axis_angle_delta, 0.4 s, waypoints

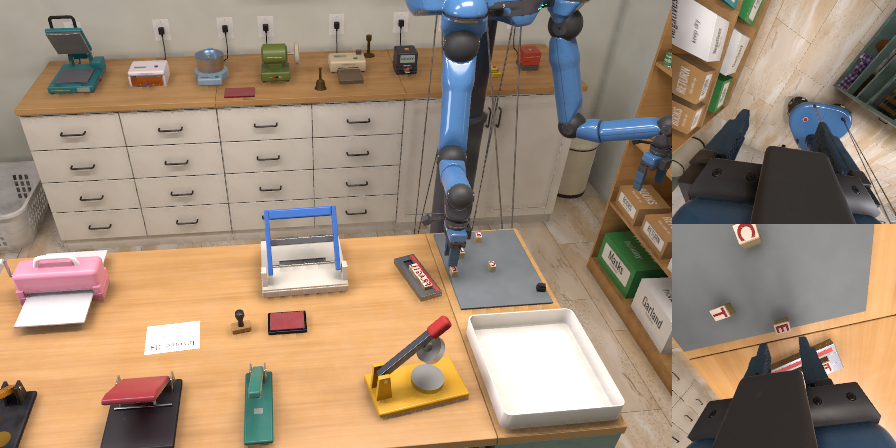R 463 -453 80, 0 -1 -100, 92 -40 0, 42. L 451 395 101, 0 0 -100, 0 -100 0, 94. Base. Camera 1580 -1397 1266, -72 36 -60, 44 90 0

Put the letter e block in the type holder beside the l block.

right position: 0.4 0.7 -1.5; rotation: 0.06 -0.02 1.00 5.5
left position: 0.0 0.0 0.0
base: 0.0 0.0 0.0
